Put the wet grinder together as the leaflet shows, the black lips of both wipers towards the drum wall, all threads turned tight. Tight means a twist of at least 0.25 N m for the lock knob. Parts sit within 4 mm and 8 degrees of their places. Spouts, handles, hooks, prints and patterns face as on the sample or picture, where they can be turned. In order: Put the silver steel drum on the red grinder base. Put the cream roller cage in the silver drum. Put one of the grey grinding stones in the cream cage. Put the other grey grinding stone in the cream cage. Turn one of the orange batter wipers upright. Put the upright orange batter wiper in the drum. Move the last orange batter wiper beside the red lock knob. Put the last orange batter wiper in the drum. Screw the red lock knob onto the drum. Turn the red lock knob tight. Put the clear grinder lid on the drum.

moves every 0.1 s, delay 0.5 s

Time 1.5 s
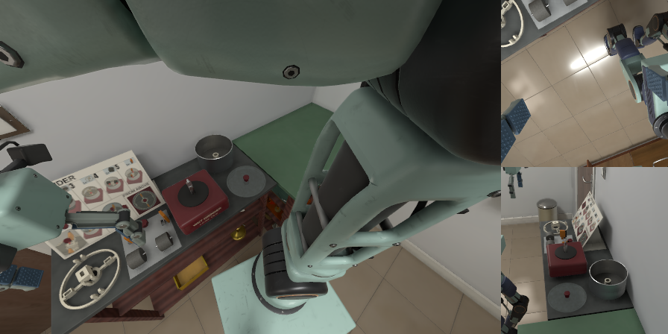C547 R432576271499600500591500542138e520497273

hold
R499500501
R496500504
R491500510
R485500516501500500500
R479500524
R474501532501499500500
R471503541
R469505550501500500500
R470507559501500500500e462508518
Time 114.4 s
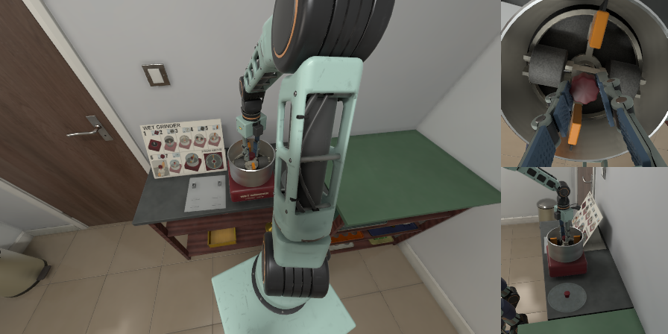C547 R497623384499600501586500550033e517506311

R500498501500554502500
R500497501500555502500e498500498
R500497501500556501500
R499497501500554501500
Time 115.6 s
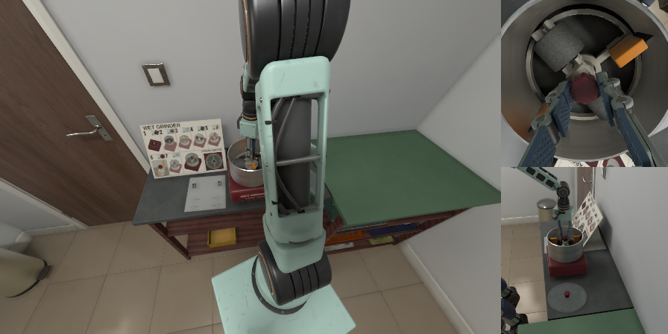C547 R497623384499600501464500407033e507506309

R499497501500499501512
hold
hold
hold
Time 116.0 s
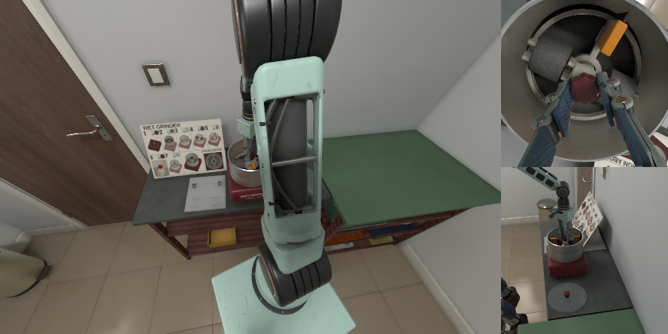C547 R497623384499600501438500421033e506506309

R499496500501497501500
R499496500501483501500
R500496501501467500500
R501500500500454499500
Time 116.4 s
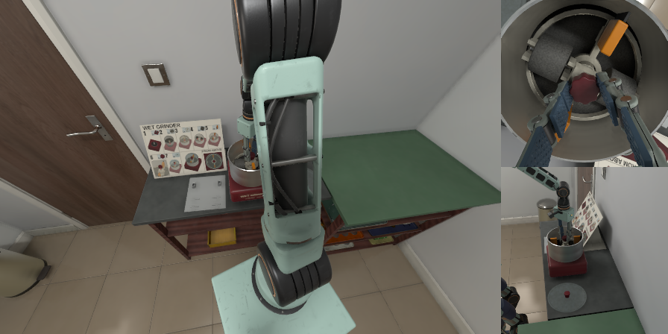C547 R498623384499600500438500421043e506506309

R501501499500448499500
R500501499501446500500
R500501500501446500500
R500500500500445500500
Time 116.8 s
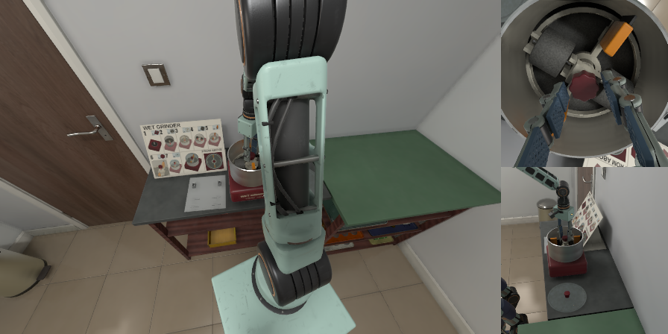C547 R497622385498600501453500412045e506506309

R500500500500445500500
R500500500501447500500
R500501499501445500500e511500502
R500500500501444499500
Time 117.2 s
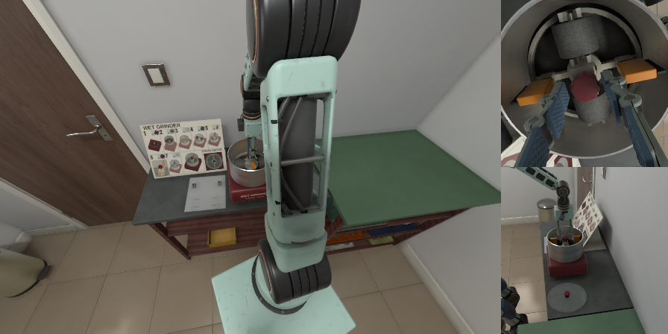C547 R497622385498600501528502404045e509505309

R501500500501446499500
R500500500500447500500
R500500500500447500500
R501501500500446500500
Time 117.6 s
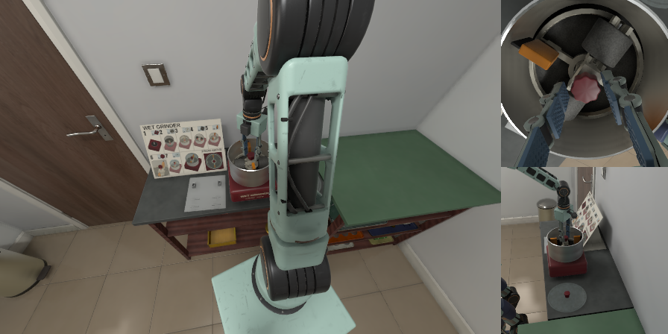C547 R497622385498600501590502457045e512506310

R500500499501446500500
R500500500501446500500
R500500500501445499500
R500500500500446500500
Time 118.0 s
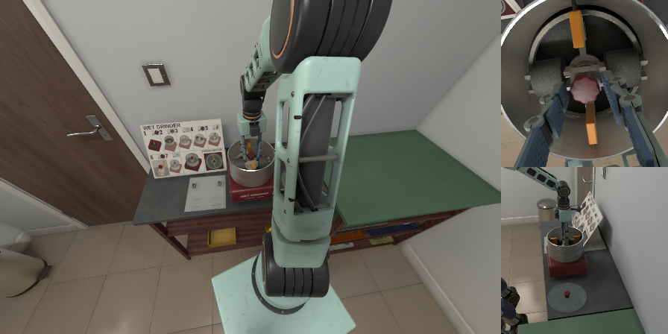C547 R497622385498600501593501538045e516506311

R500500500500446500500e513503504
R500501500500446500500
R500501500500446500500
R500500500501446500500
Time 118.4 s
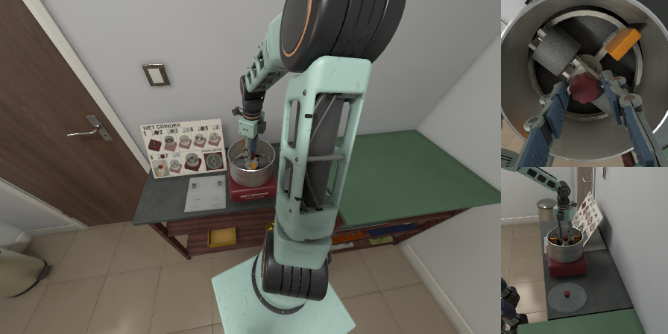C547 R497622385498600501535500594045e520506311

R501500500501447500500
R500500500500452500500
R500500500500461500500
R500500500500477500500
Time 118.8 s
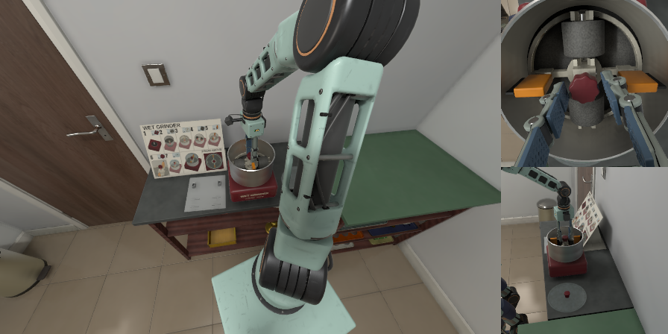C547 R497622385498600500454499589045e525507313

hold
R499501500500499500500
R500500500500500500479
R500500500
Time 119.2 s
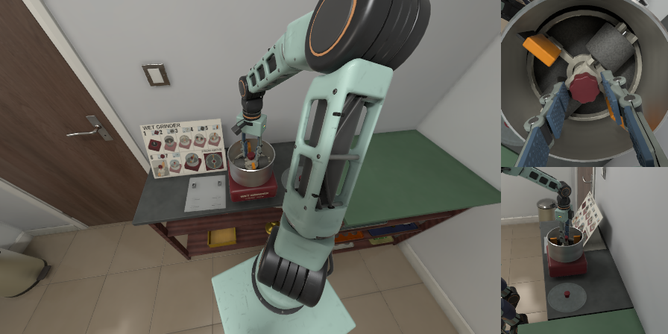C547 R497622385498600501406498533045e529508314

hold
hold
hold
hold
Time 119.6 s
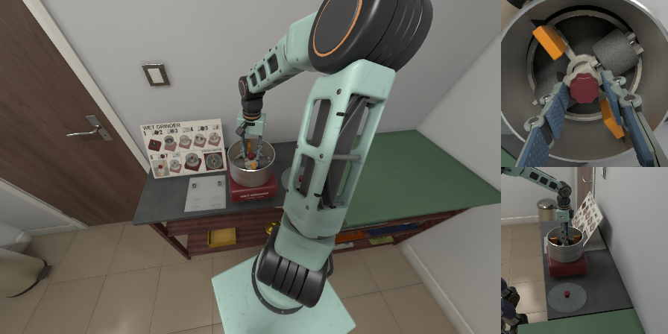C547 R497622385498600501402498520045e530508314

R500500500500503500500
R500500500500516500500
R500500500500532500500
R500500500500545500500
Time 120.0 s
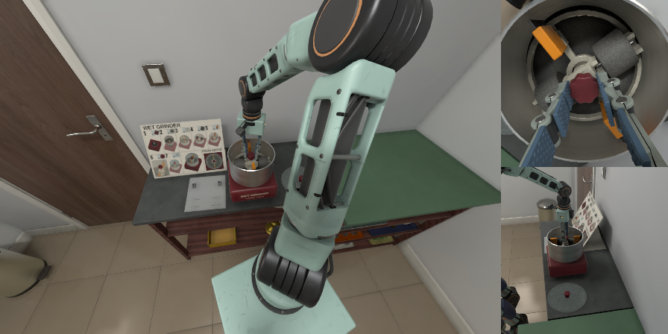C547 R497622385498600501402498520033e530508314

R500500500500551500500
R500499500500553500500
R500499500500555500500
R500499500499555500500
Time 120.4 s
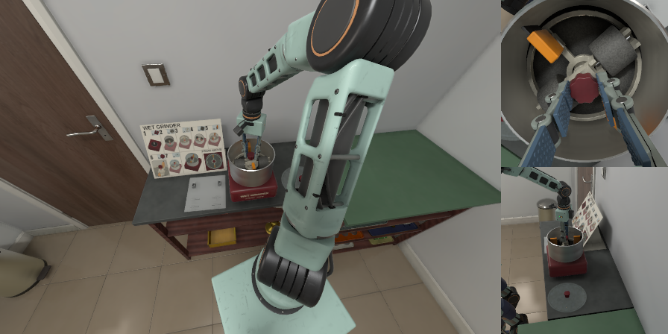C547 R497622385498600501407498537033e530508314

R500499500499555501500
R500499501499555501500
R500499501499554500500
R499498501499553501500
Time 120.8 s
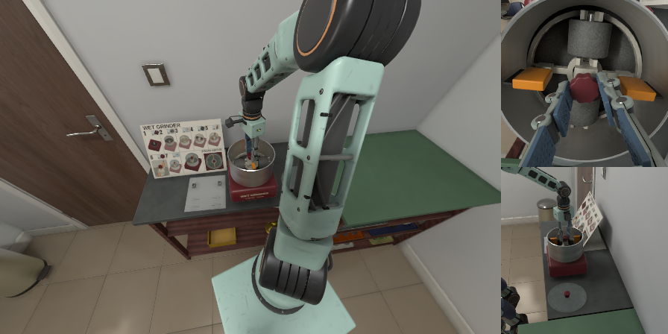C547 R497622385498600501460498591033e525507313

R499498501499554501500
R499498501499554501500
R500498501499554501500
R500498501499555502500
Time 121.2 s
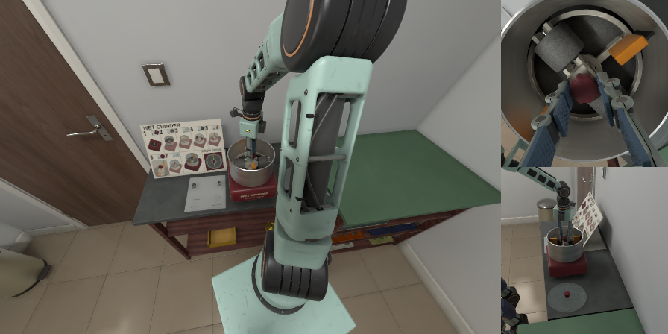C547 R497622385499600501541499591033e520506312

R500498501499555502500
R499498501499555502500
R500498501499554502500
R500498501500554502500
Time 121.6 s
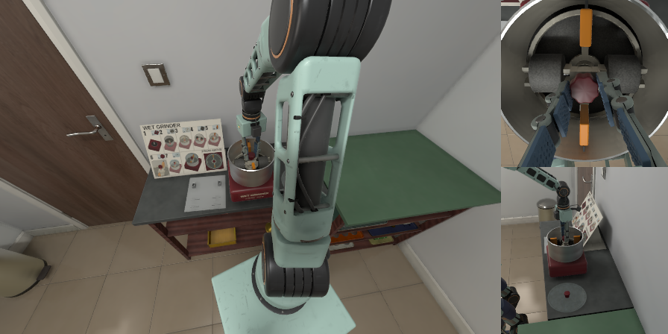C547 R497623384499600501595500532033e516506311

R500497501500555502500
R500497501500555502500
R499497501500553501500e498499497
R499497501500553501500
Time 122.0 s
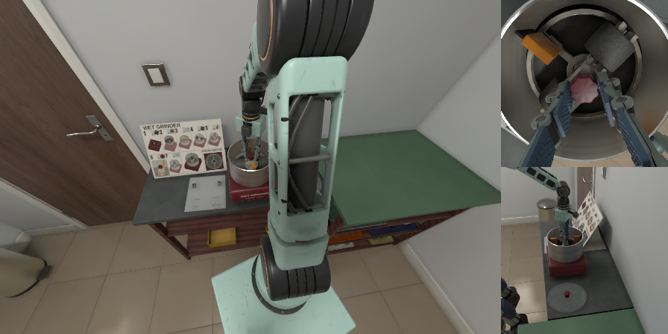C547 R497623384500600501587500451033e512506310

R499497501500553501500
R499497501500548500500
R499497501500539500500
R499497501500522501500
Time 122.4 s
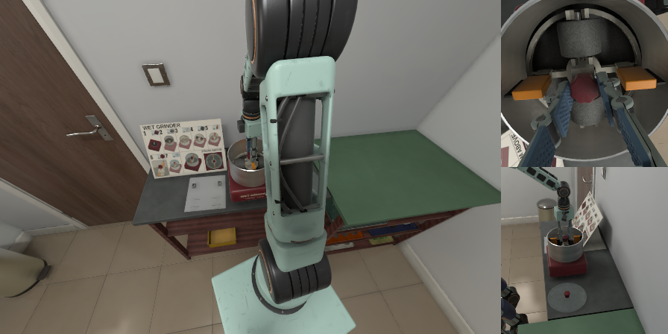C547 R498623384499600500522500403033e509506310

R499497501500508501500
hold
hold
R499497501500499501512
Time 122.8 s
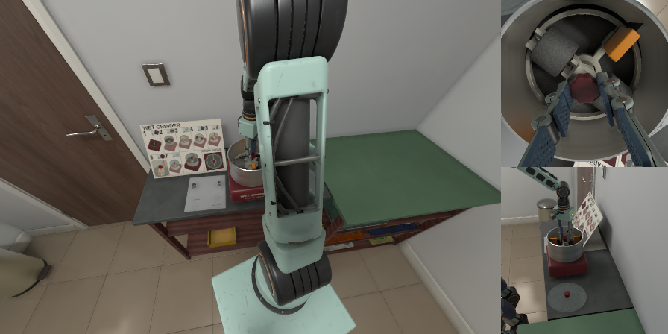C547 R497623384499600501450500413033e507506309

hold
hold
hold
R500501499500497500500
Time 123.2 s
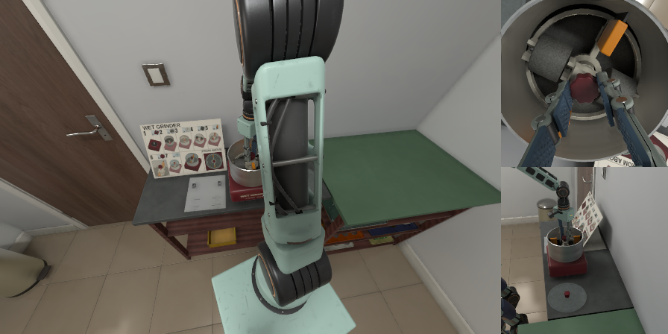C547 R498623384499600501438500421033e506506309

R500500499500484500500
R500500499500468500500
R500500500501455499500
R501500500501449499500
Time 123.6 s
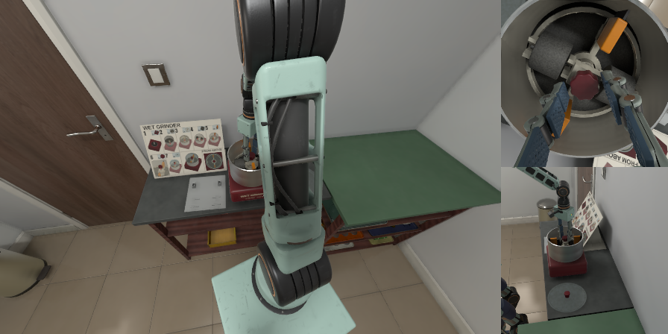C547 R497622385498600501439500421045e506506309

R500500500500446500500
R500501500500445500500
R500501500501446500500
R500500500501446500500
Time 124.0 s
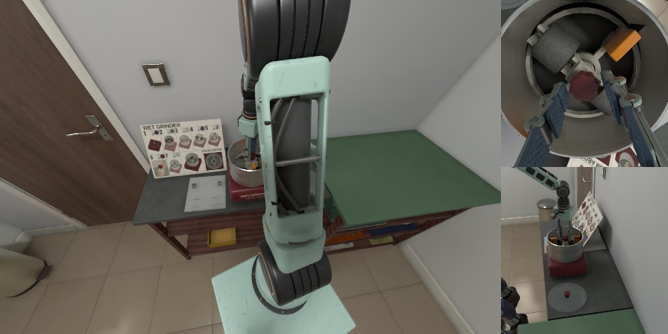C547 R497622385498600501468500405045e507506309

R500500500501446500500
R500500500501446500500
R500500499500445500500
R501500499500445499500
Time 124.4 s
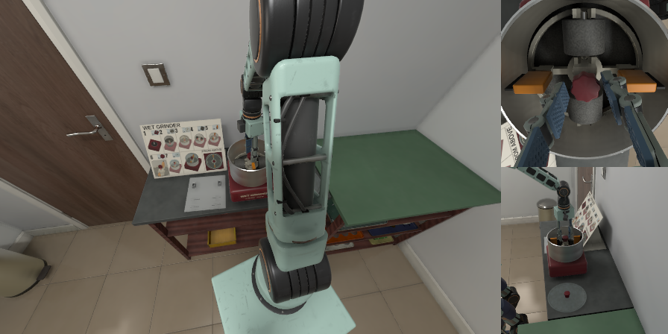C547 R497622385498600501548501412045e510506310

R501500500501446499500e511500502
R500500500501446500500
R500500500500446500500
R500501500500446500500
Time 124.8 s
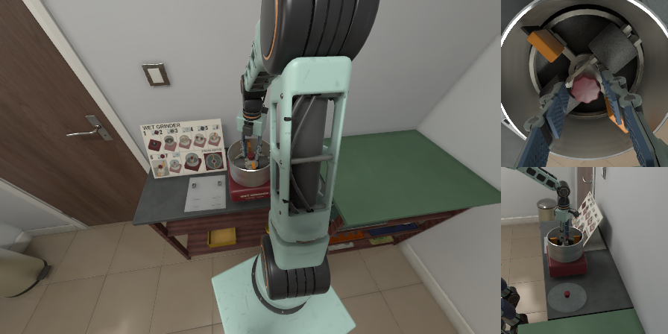C547 R497622385498600501597502477045e513505310

R500500501501445500500
R500500500501446500500
R500500500500447500500
R500501500500446500500
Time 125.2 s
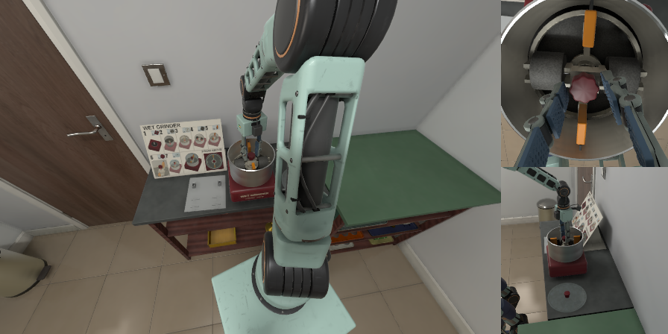C547 R497622385498600501583501555045e517506311

R501501500501445500500
R500500499501446500500
R500500500500446499500e513503503
R500500500500447499500
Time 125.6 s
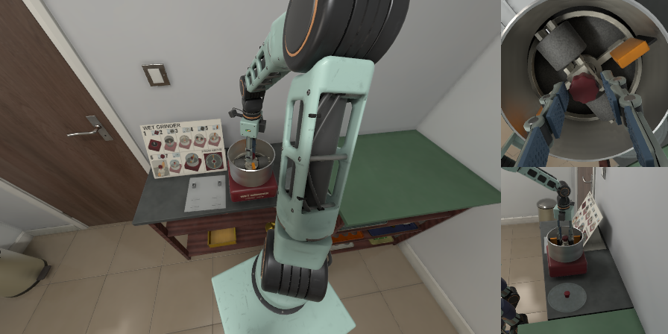C547 R497622385498600501515499599045e521506312

R501500500500453500500
R500500500500462500500
R500501500500478500500
R500501500500492500500
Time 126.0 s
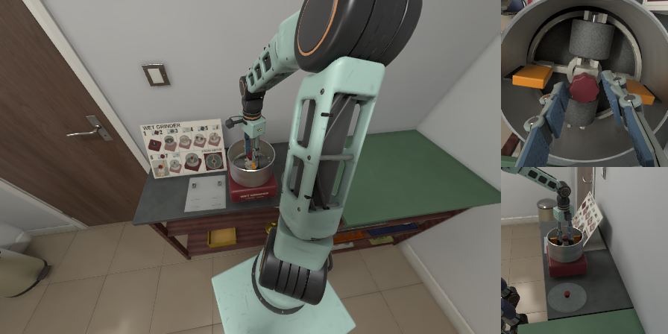C547 R497622385498600501436498577045e525507313

hold
R500500500500501500479
hold
hold
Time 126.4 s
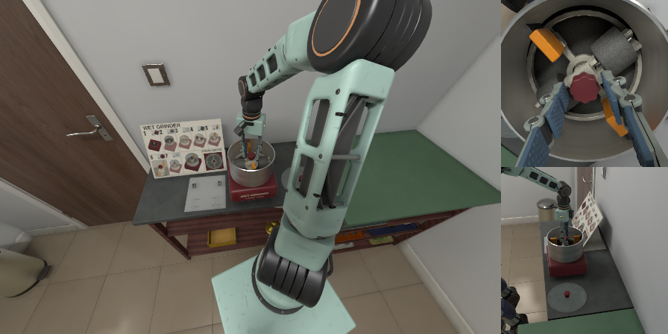C547 R497622385499600501403499523045e530508314

hold
hold
hold
R500499500500502500500
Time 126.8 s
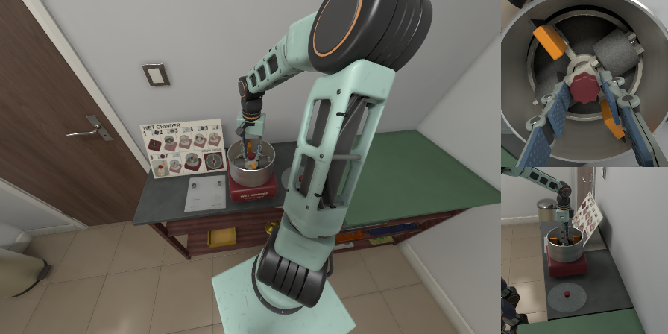C547 R497622385499600501402499520037e530508315

R500499500500511500500
R500499500500524500500
R500499500500538500500
R500499500500549500500
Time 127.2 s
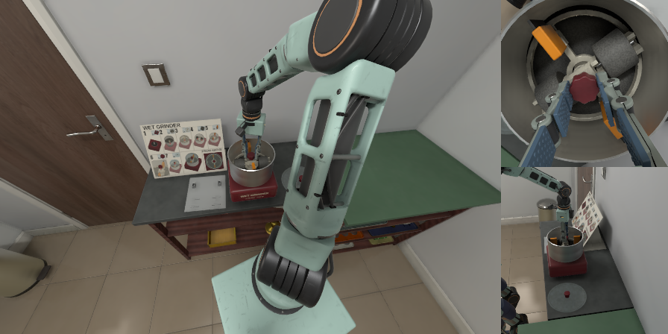C547 R497622385499600501402498521033e530509315

R500499500500554501500
R500499500500553501500
R500498500500554501500
R500498500500555501500
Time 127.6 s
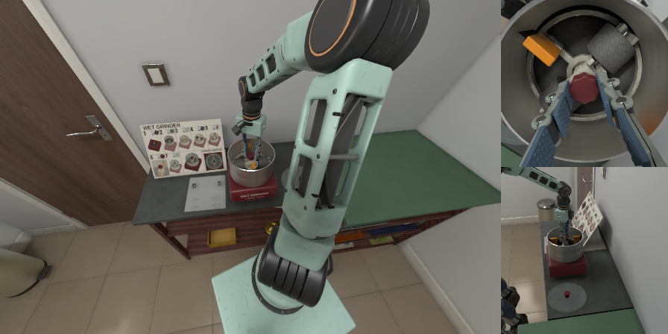C547 R497622385499600501411498545033e529508314

R500498500500555501500
R499498501500555501500
R499498501500555501500
R499498501500555501500
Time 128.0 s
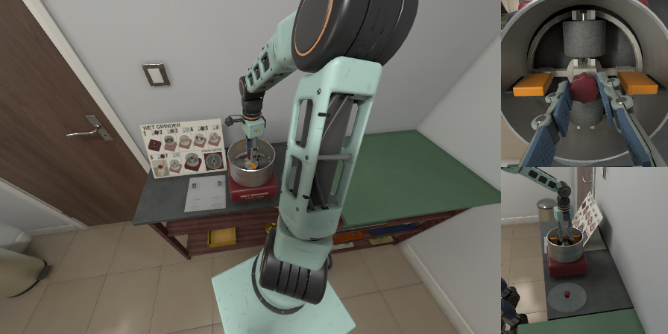C547 R497622385499600501470499596033e524507313

R499497501499554501500
R499497501499554501500
R499497501500555501500
R500497501500555501500
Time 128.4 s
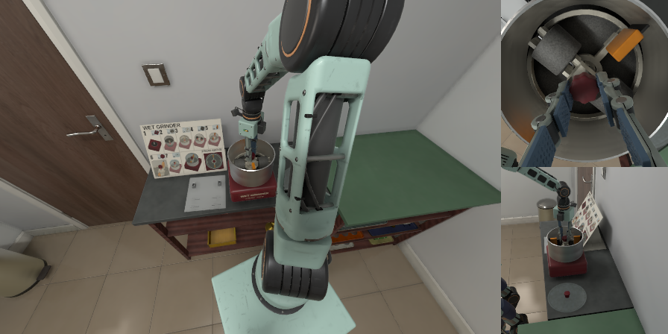C547 R497623385499600501551500586033e520506312

R500497501500555502500
R500497501500555502500
R499497501500555502500
R499497501500555502500
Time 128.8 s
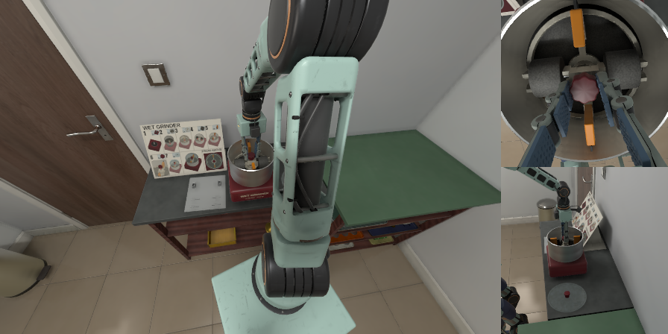C547 R497623384499600501598500521033e516506311

R500497501500555502500
R500496501500553501500
R500496501500555501500
R499496501500553501500
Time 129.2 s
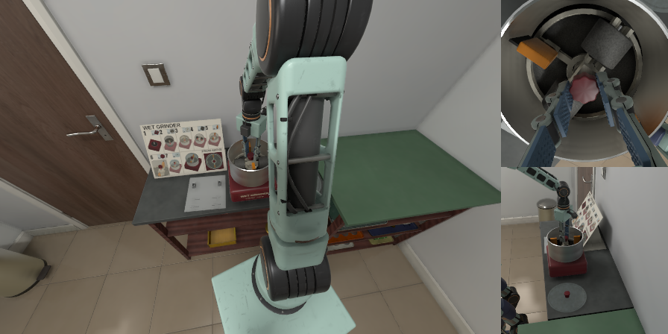C547 R497623384500600501581501442033e512506310

R499496501500543501500
R499496501500533501500
R499496501500518501500
hold
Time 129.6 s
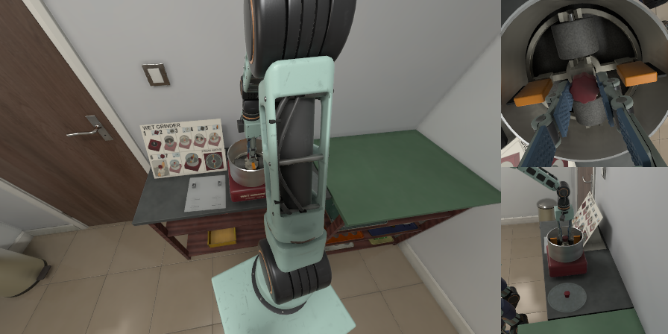C547 R497623384499600501511501401033e509506310

hold
R500496500500504500512
hold
hold
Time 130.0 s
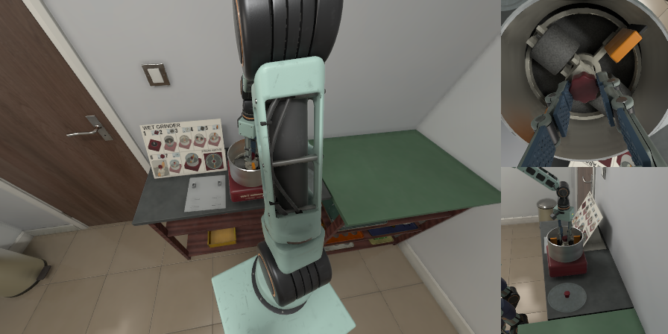C547 R497623384499600501458500409033e506506309

hold
hold
hold
R501501499500500500500
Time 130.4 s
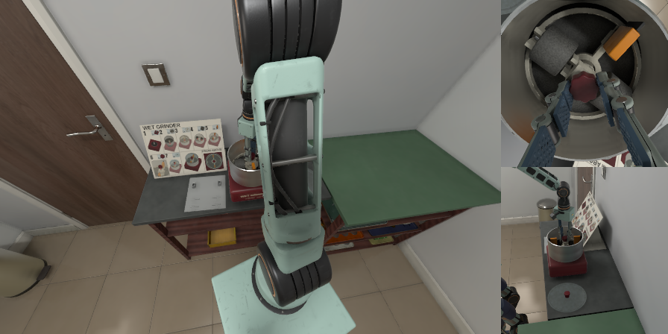C547 R497623385498600500455500411036e506506309

hold
R500500500
R500499500
R500494500
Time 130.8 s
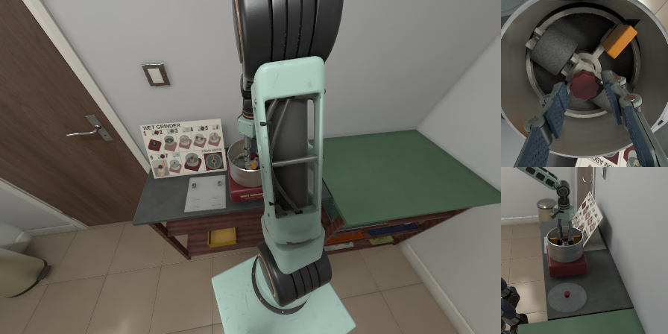C547 R497622385498600501453500412045e506506309

R501487500
R507477500
R516472500
R531477500
R544487501
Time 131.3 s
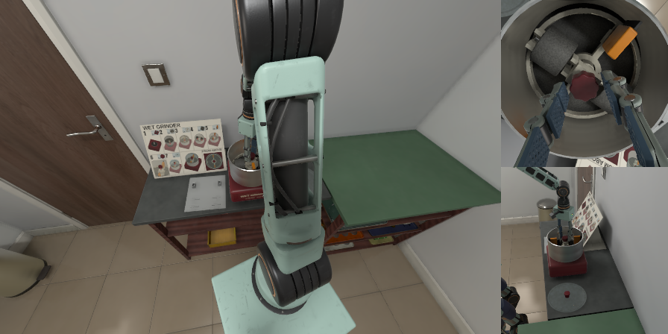C547 R497622385498600501453500412045e506506309

R550496501
R550501501
R550505501e514502508
R551509501500500499511e515503511
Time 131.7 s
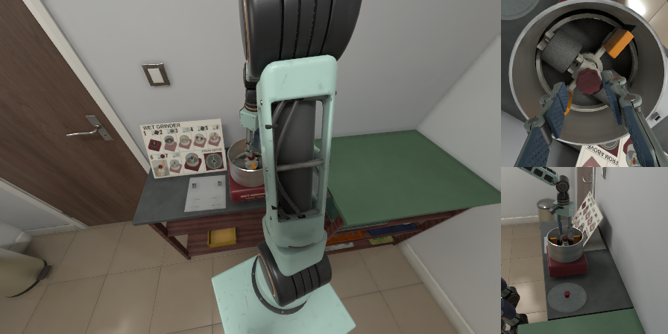C547 R501613385499600501453500412045e508504305

R549514501
R546518501
R544524501
R541530501500500499500
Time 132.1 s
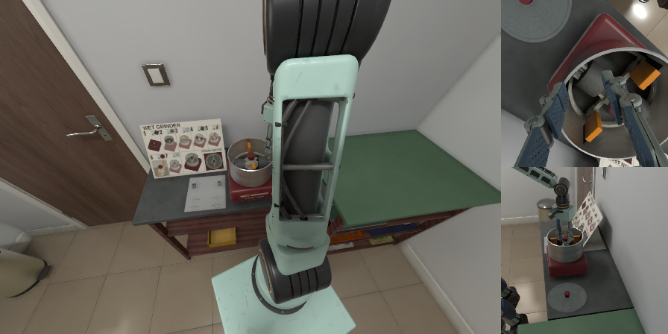C547 R521610385498600501453500412045e513503305

R533536501
R527540500500500499500
R520544500
R515547500500500499500
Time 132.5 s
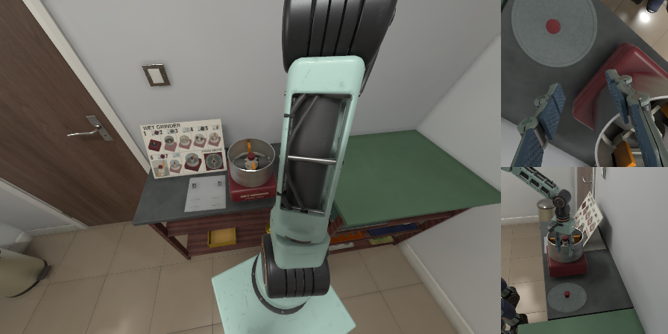C547 R543616386499600500453500411056e519506311

R509545501
R505541500
R502529500
R500517500
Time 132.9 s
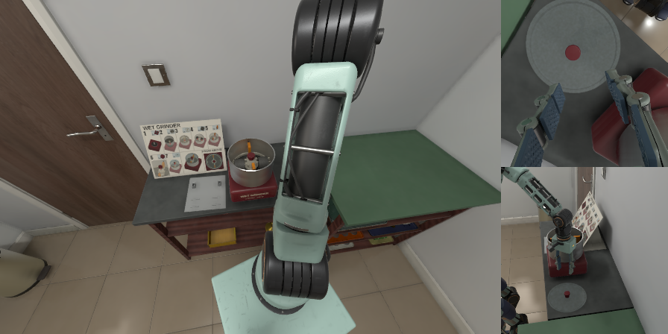C547 R559632386499600500453499412056e525512322

R499507500
hold
R500500499500500499500
hold
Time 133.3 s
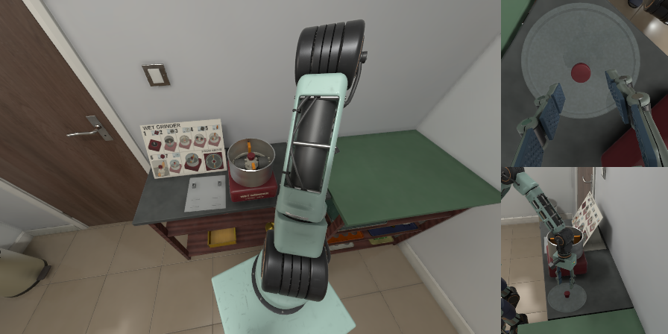C547 R563652386499600499453499412056e529521332

hold
R500505502
R501511503
R501518503
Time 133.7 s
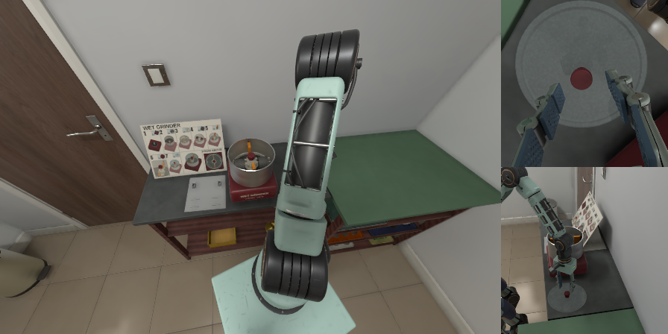C547 R563656387500600500453500412056e530523334

R501521502
R501519501
R500513501
R500506501
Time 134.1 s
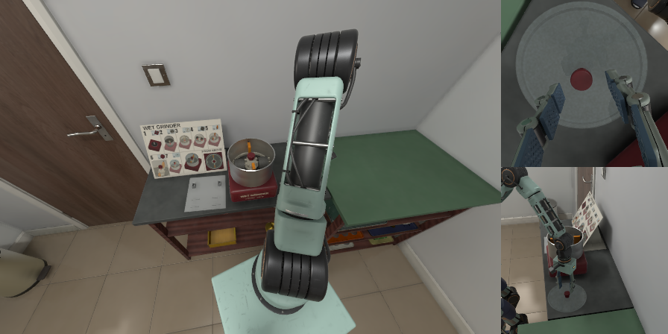C547 R563657387500600500453500412056e530523335

R500502500
hold
R499500499500500500460
R500500500500500500460
